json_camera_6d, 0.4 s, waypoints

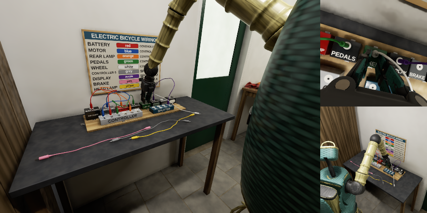R -103 -49 1004, -21 76 62, 85 -17 50, 22. Base. Camera 408, 3 -93 -37
{"arm": {"position": [-0.103, -0.049, 1.004], "rotation": [-0.487, -0.628, 0.606, 0.848, -0.173, 0.501], "gripper": 0.022}, "base": [0.000, 0.000, 0.000]}

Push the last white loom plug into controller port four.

{"arm": {"position": [-0.099, -0.063, 0.993], "rotation": [-0.489, -0.623, 0.610, 0.848, -0.175, 0.501], "gripper": 0.022}, "base": [0.000, 0.000, 0.000]}
